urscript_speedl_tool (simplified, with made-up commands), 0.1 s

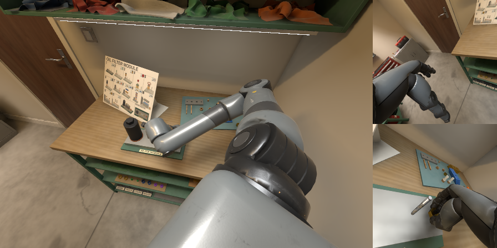R -49 574 405, -1 100 0, 65 0 76, 15, tips 12 31 122, 25 62 124, 6 63 123, -13 40 58. L -548 368 48, 0 100 0, 74 0 -67, 96, tips 17 13 122, 29 -106 123, 6 -107 125, -18 -107 121. Base. Head -48 48. Camera 623, 0 74 67, 100 0 0

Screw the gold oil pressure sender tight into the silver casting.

right: speedl(in_tool([0.002, 0.000, -0.005, -0.01, -0.03, 0.97]), a=5)
right: rq_move(255)
right: set_thumb([0.000, -0.015, 0.009])
right: set_index([0.000, 0.000, 0.000])
right: set_middle([0.000, 0.000, 0.000])
right: set_ring([0.000, 0.000, 0.000])
left: speedl(in_tool([0.000, 0.000, 0.000, 0.00, 0.00, 0.00]), a=5)
left: rq_move(0)
left: set_thumb([0.000, 0.000, 0.000])
left: set_index([0.000, 0.000, 0.000])
left: set_middle([0.000, 0.000, 0.000])
left: set_ring([0.000, 0.000, 0.000])
set_base([0.000, 0.000, 0.00])
set_head([0.00, 0.00])
